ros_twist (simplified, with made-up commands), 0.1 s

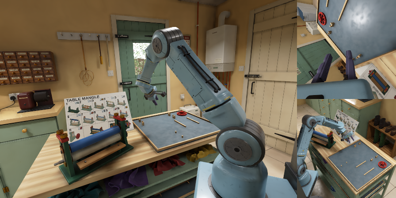R 483 -383 1061, -14 -58 -80, -14 81 -56, 37. Base. Camera 144 460 1291, 41 -89 -21, -91 -41 -6

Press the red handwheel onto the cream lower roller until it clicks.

twist: {linear: {x: -0.097, y: -0.255, z: -0.029}, angular: {x: -0.17, y: 0.80, z: 0.88}}
gripper: {position: 0.037}
cmd_vel: {linear: {x: 0.000, y: 0.000}, angular: {z: 0.00}}
